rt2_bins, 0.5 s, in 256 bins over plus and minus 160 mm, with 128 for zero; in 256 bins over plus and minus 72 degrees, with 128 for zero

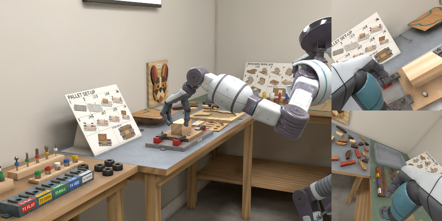R 569 -333 224, -1 0 -100, 100 -1 -1, 14, tips 22 34 153, 23 82 155, 8 55 93. L 315 852 123, 2 -3 -100, -87 -50 -1, 61, tips 22 -11 153, 34 -92 155, 9 -92 155. Base. Camera -1341 2061 555, 81 -56 -18, -57 -82 -1

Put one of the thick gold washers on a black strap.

0 128 128 128 128 128 128 225 128 128 128 128 128 128 128 128 128 128 128 142 128 128 128 99 128 127 128 128 124 128 128 125 128 128 128 128
